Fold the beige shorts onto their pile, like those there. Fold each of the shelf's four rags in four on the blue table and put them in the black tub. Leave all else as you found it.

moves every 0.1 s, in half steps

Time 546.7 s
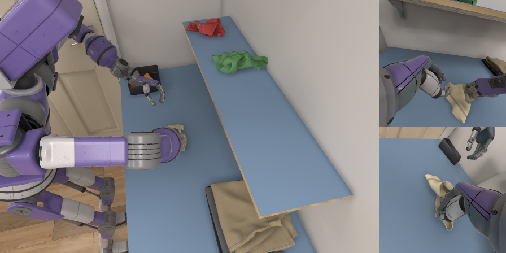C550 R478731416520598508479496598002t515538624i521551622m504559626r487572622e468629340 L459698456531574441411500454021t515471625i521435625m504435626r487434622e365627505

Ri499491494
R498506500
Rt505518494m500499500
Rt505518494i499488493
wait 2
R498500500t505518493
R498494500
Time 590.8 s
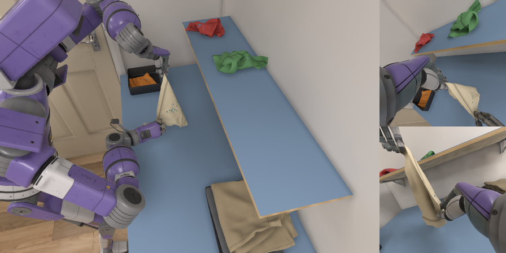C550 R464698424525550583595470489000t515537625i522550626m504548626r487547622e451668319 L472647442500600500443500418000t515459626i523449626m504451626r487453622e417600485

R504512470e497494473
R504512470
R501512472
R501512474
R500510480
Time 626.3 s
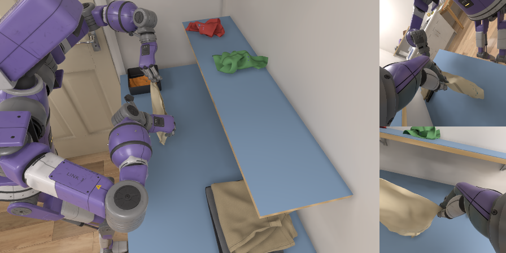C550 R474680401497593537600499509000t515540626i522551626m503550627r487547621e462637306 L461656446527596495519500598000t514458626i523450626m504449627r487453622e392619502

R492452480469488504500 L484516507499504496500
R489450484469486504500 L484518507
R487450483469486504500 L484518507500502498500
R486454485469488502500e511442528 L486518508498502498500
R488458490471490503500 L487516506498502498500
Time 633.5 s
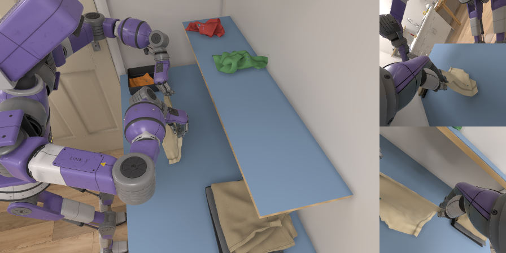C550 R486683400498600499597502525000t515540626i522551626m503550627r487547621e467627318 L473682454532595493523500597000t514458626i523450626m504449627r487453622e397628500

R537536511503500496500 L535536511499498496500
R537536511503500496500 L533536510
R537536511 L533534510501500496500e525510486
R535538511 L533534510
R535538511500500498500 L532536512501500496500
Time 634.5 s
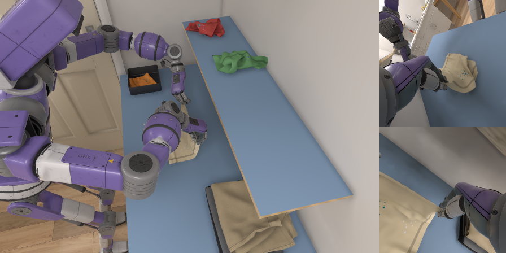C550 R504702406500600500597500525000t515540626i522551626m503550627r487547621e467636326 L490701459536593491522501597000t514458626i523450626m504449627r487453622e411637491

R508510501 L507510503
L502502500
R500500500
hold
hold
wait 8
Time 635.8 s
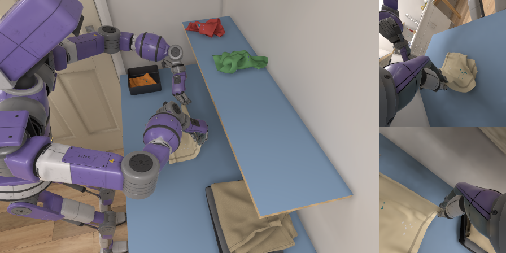C550 R504703406500600500597500525000t515540626i522551626m503550627r487547621e467637327 L490701459537593491522500598000t514458626i523450626m504449627r487453622e411638491

hold
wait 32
R494492499 L494488499
R487480495 L485476495
R477468494 L475464493502498502500
R471462491500498500500 L467456492
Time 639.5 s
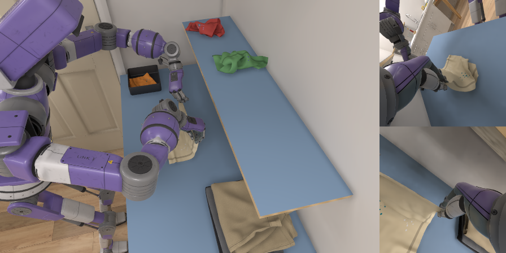C550 R501698405501600500597499525000t515540626i522551626m503550627r487547621e467635325 L486695458536593492521500598000t514458626i523450626m504449627r487453622e408636493

R467454492 L463450491502498502500e467468524
R465452491 L459448490499498504500e465466524
R465452491 L457446492499498504500
R465452493500498502500e502470488 L457446492499498504500
R466448496499496504500 L456444494499496504500
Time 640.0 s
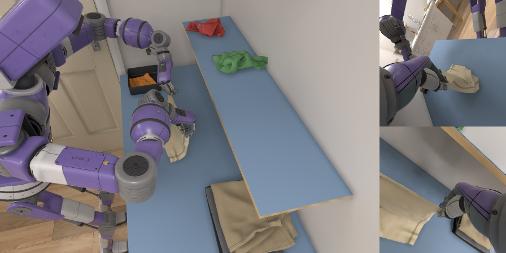C550 R491684403500600501596500526000t515540626i522551626m503550627r487547621e467629320 L475681455534594494519500598000t514458626i523450626m504449627r487453622e398628500

R466450498497494506500 L456446498499496504500
R465450500497494506500 L455448502499496504500
R467448504499496506500 L453450503501496504500
R462450507499494506500 L448454505502494502500
R458456508497494506500 L444464506499494504500
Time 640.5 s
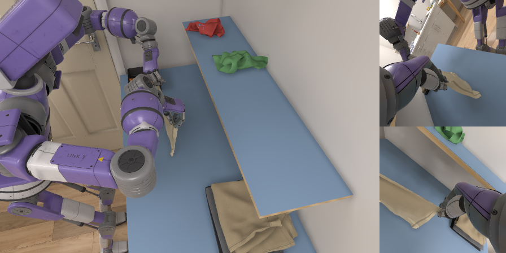C550 R481671404495600499595505532000t515540626i522551626m503550627r487547621e468622320 L461667456532595496514499599000t514458626i523450626m504449627r487453622e385622504

R453464512497492507500e503472515 L438472507499492506500
R450474515497490507500 L433482510499490506500
R448482517497488507500 L433486512501488506500
R447486521497488507500 L432488514501488506500
R451490523497488507500 L439492513499492506500
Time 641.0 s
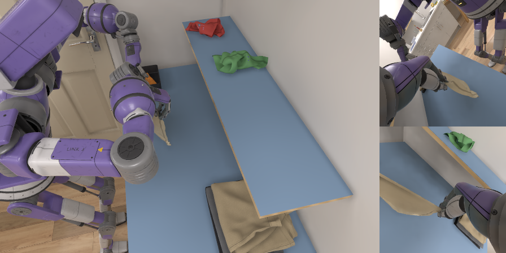C550 R467665408489599495591512541000t515540626i522551626m503550627r487547621e469617326 L443663459527596499504500600000t514458626i523450626m504449627r487453622e367620506

R453492524497490506500 L443496514499492506500
R464496520499492506500 L455498512501494506500
R475500516499494504500 L466498510499496504500
R488500508 L483500505500498502500
hold
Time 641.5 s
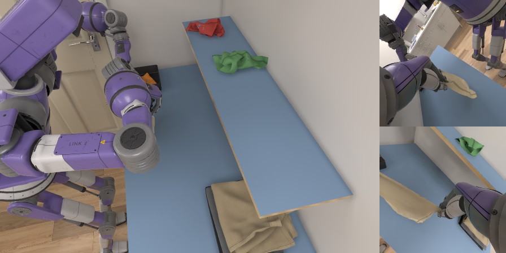C550 R459664412487599493588515545000t515540626i522551626m503550627r487547621e469616332 L434662461525597500500500600000t514458626i523450626m504449627r487453622e356619505

hold
hold
hold
hold
hold
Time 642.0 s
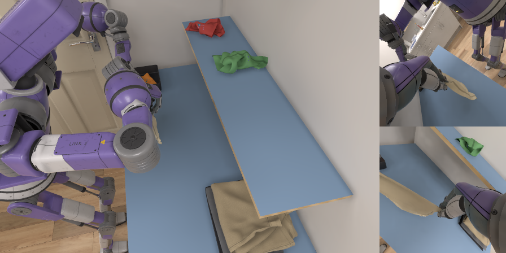C550 R459664412487599493588515545000t515540626i522551626m503550627r487547621e469616332 L434662461524597500500500600000t514458626i523450626m504449627r487453622e356619505

hold
hold
hold
hold
R509506496 L511506498
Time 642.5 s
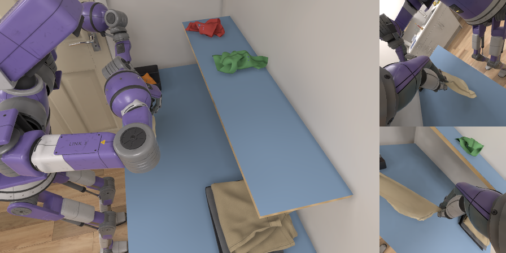C550 R459664412487599493588515545000t515540626i522551626m503550627r487547621e469616332 L434662461524597500500500600000t514458626i523450626m504449627r487453622e356619505

R518512491500502498500 L523512496500502500500
R528520489500506498500 L536518492500504498500
R537526487503506496500e498508477 L546524492500506498500
R544528484503506494500 L552526491500508498500
R546528482503508494500 L556528492499508496500
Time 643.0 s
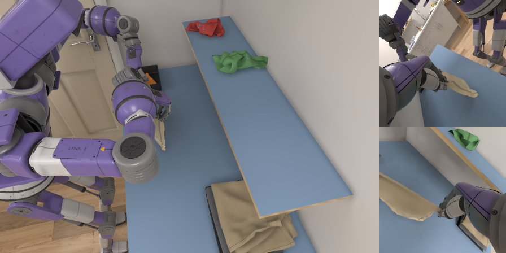C550 R469670409490599495591511541000t515540626i522551626m503550627r487547621e469619327 L446668459526597498505500600000t514458626i523450626m504449627r487453622e368621506

R546528484503510494500 L558528493499508494500e557504498
R546528484503510493500 L558526493501508494500
R545530486503510493500 L558526495501508494500
R545532488503510493500 L558530497499508494500
R545534490501506494500i498489496 L557530498499508494500
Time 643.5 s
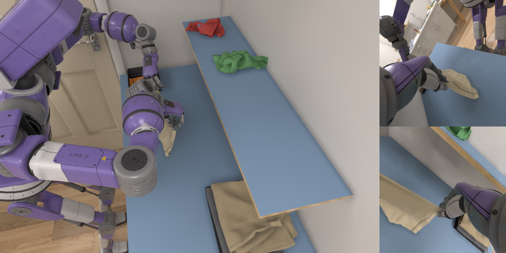C550 R482679405495600499594505533000t515540626i522551626m503550627r487547621e468624322 L462676457530595495513501599000t514458626i523450626m504449627r487453622e384624504

R544536492501506494500 L555532498501506496500
R544538494503506494500 L553536498501504496500
R542540496503504494500e498516498 L551540499501504496500
R539540499501504496500 L551540501501504496500e546514482
R540540501501504496500 L548544503499504496500e544516480
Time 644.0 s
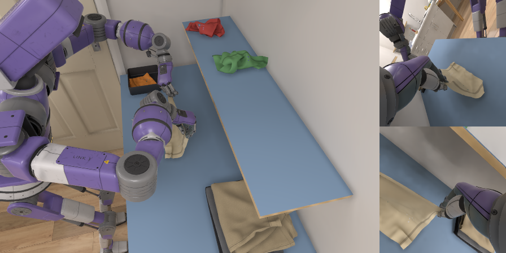C550 R493689404499600500596501528000t515540626i521551626m503550627r487547621e468629322 L477687457533594494518500598000t514458626i523450626m504449627r487453622e398629500

R540542503500504498500 L548544507499504494500
R538544505 L546548506501504496500
R534542504500502498500 L541546508501502496500
R528538503500502498500 L535540507501502496500
R521532506502502500500 L527534507501502496500
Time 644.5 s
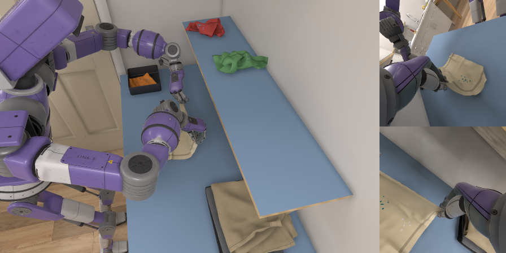C550 R503701405500600500597500526000t515540626i521551626m503550627r487547621e467636325 L488699458536593492521501598000t514458626i523450626m504449627r487453622e409636493

R515524505 L519524506
R508512501 L510512502
R502504500 L504504501
hold
hold
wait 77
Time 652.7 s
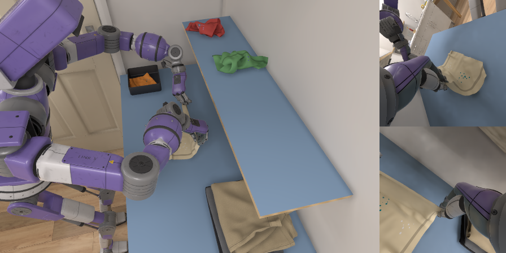C550 R504703406500600501597500526000t515540626i521551626m503550627r487547621e467638326 L490701459536593492521500598000t514458626i523450626m504449627r487453622e411638491

R496502501500504498500 L502506502499502496500
R489504502501508496500 L503514507498502491500
R481510503501512494500 L502522509498502489500
R475514503501516492500 L500528510497504485500
R471518501501512492500e498514512 L493530507
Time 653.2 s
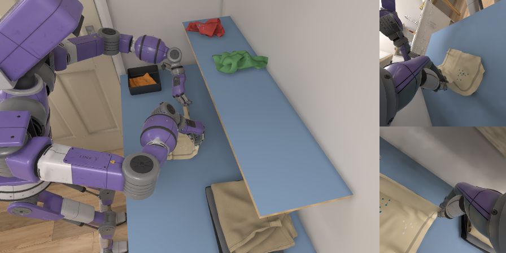C550 R501705406504600501598495517000t515540626i521551626m503550627r487547621e466640328 L491706460544589489524500597000t514458626i523450626m504449627r487453622e410641491

R469522500501508492500e497514507 L485528503500502498500
R470522496501504492500e495518503 L476524500502502502500
R470524496500500492500e494520501 L470522496501502504500e486498510
R468526496500500492500e494520501 L470520496501502504500
R470524496501500492500 L472518497501502504500
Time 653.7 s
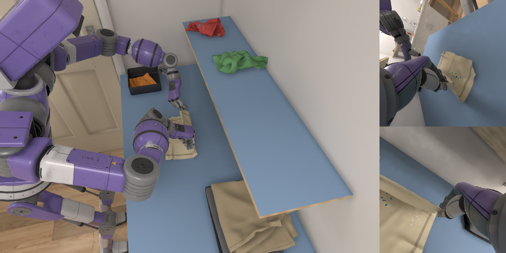C550 R493711406512599502598487513000t515540626i521551626m503550627r487547621e465645329 L485712460542590489525500597000t514458626i523450626m504449627r487453622e406642493

R470526496502500490500 L470522496501500506500
R470524496502500490500 L472522497501500504500
R468526496502500490500 L474522497501500504500
R470526496502500490500 L474522497501500506500
R470528496500500490500 L474524497
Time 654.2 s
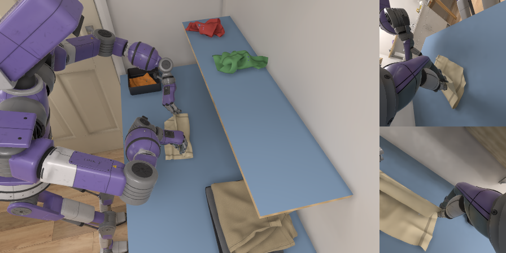C550 R485718405521598504597478513000t515540626i521551626m503550627r487547621e462652329 L477718459538592490525500597000t514458626i523450626m504449627r487453622e402644494

R472528497500500488500e490522510 L476524498501500504500
R476526498502500490500e490518510 L478524498
R478524498501500492500 L480522498
R482520497501500494500 L484518499
R486516497501500496500 L488512500
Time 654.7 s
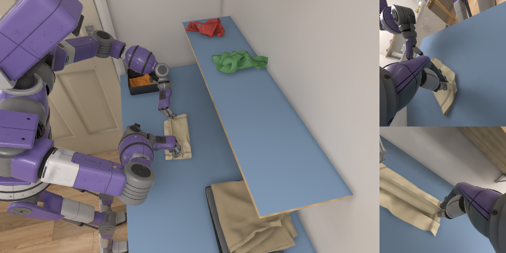C550 R479725404530595505594470513000t515540626i521551626m503550627r487547621e459658331 L471724459536593490525500597000t514458626i523450626m504449627r487453622e399646495

L494506501
R498502500
hold
hold
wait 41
R498502500500500498500 L498502500
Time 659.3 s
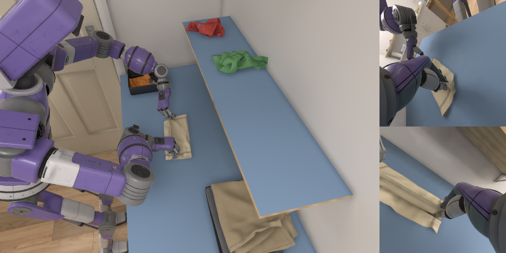C550 R478726404531595505594469513000t515540626i521551626m503550627r487547621e459659332 L470725459536593490525500597000t514458626i523450626m504449627r487453622e399646495

R496504499 L496504499
R492506499501500496500 L494506499
R490506498501500494500 L494506499
R490508500501500494500 L492506500
R490508498501500496500 L490506500
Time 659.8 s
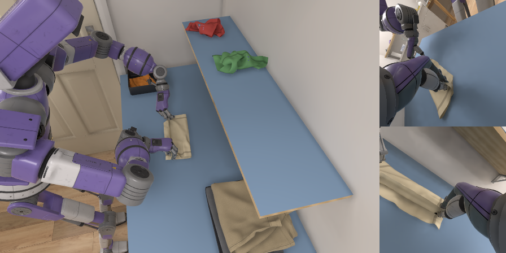C550 R476727404535594505593465513000t515540626i521551626m503550627r487547621e457661332 L468727459536593491525500597000t514458626i523450626m504449627r487453622e398646495

R490508498501500494500 L490508498
R488510498499500494500 L490508498
R490508498499500494500 L490508500
R492506499501500494500 L492508500
R494506501 L494506499
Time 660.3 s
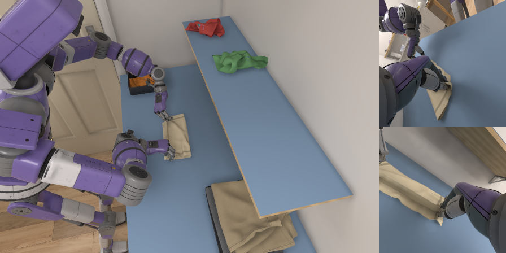C550 R473729404540592506591460513000t515540626i521551626m503550627r487547621e456664333 L466729458536593490525500597000t514458626i523450626m504449627r487453622e396647496

R496504499500500498500 L494504499
R498502500500500498500
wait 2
Lt503480493i497510496
Rt501512496i499495498m501498498r500505501 Lt502488496i498504498m500502498r500495500
Rt501499498i500509501m501508499r500511501 Lt502502499i499491501m500492499r499487500
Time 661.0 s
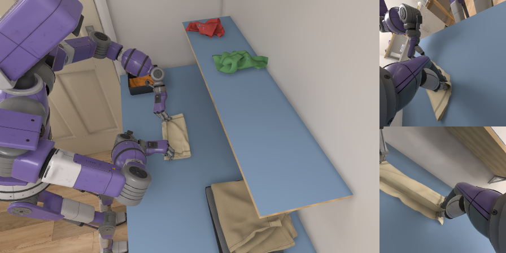C550 R473730404540591506590459512000t515540626i521551626m503550627r487548621e455665334 L465729458536593491525500597000t513458625i522449626m504449627r487452622e395647496

Rt500490499i500513500m500517501r500515501 Lt502512499i499489499m500487500r500485500
Rt500487499i500516500m500514499r501510499 Lt502515499i499484500m500487499r501491499
Ri500509499r500509499 Li499490499r501492500
Lt500506500i500496500m500497499
Rt500494501i500499500 Lt500501500
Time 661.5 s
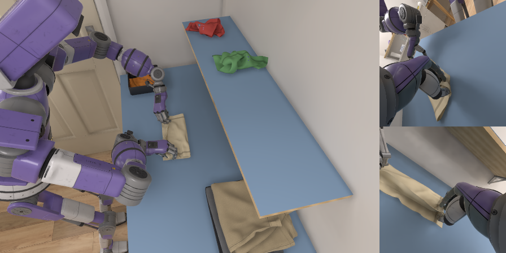C550 R473729404540591506590459512019t515531623i521566625m504566625r488565621e455664334 L465729458536593491525500597023t515472624i521434625m504434625r488436622e395647496

Rt500494501
Rt500494501
Rt500493501
hold
Rt500493502
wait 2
R494502499t500493502e503498505 L499498504
R488500498 L497496506
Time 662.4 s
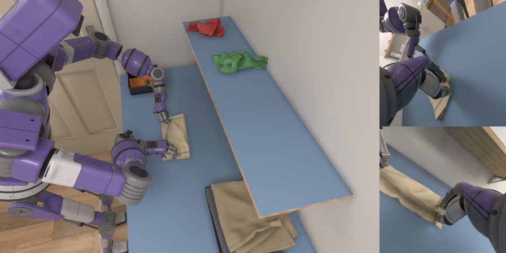C550 R472729404541591506590459512022t515528625i521565626m504566625r487566621e456664334 L465729459536593491525500597022t515472624i521434625m504435625r488434622e395647496

R482496499500498502500t500493501 L495490507
R480490496499494504500 L495486507500498502500
R484482497497490506500 L495480507501494504500e494480509
R490476498497486507500t500502499 L497476506501490506500
R496474499498484510500t500505499 L497476504501488506500
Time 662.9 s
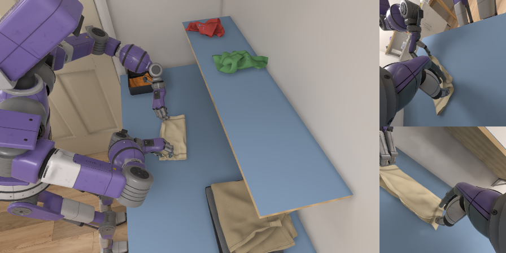C550 R468725403535593508591464521026t515524625i521565626m504566625r487566621e457661331 L464724460534594493520500598022t515472624i521434625m504435625r488434622e393644498

R498476500498484510500t500505499 L498480502501490506500
R498480500499488508500 L500482500501494504500
R500486500499492504500e510478492 L500488500501496504500
R500492500 L500494500
hold
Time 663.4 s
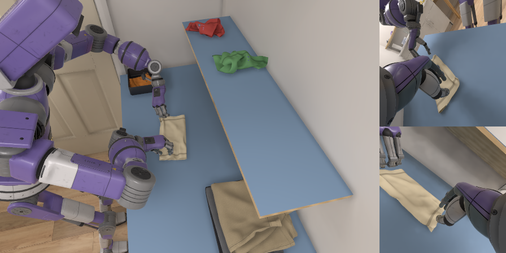C550 R468721403530595509590468528023t515528624i521565626m504566625r487566621e460655328 L464721460530595495515500599022t515472624i521434625m504435625r488434622e392641499

hold
hold
R504496503498494502500t500498500i500503499m500503500r500503500 L500500500500498500500t500504500i500496500m500496500r500496500
R507490507495488503500 L500500500500494500500
R510484514495480505500i500503500 L498502500498492502500
R511482518493476507500 L498502500498492502500
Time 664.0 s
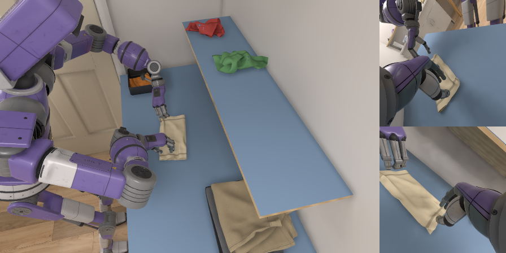C550 R469719405527596509588471537027t515526624i521568625m504569625r487568621e462652327 L464721460530595496512501599029t515475624i521431625m504431625r487431622e392641499

R514482525490472508500 L498502500500490502500
R515484529490470508500e517454505 L498502500500488502500
R516486534491468504500e516456511 L498502498497488504500
R515492537491466502500e514462515 L498502498498488502500
R516496544491466502500e510468522 L498502498498488502500
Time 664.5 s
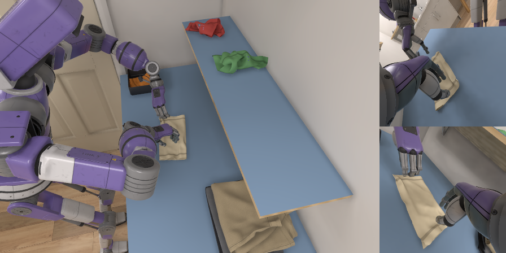C550 R473715413520598507575480563028t515526624i521569626m504569625r487569621e466641329 L463721460529596498501502600030t515476624i521431625m504431625r487430622e390641500

R516496548494468501500e509470530 L500502500498488502500
R517496552494468501500e508468536 L500502500500488502500
R516496556494468501500e506470544 L500502498499488504500
R518496558492468499500e503474547 L500502498498488502500
R517498560492466499500e498490544 L500504498498488502500
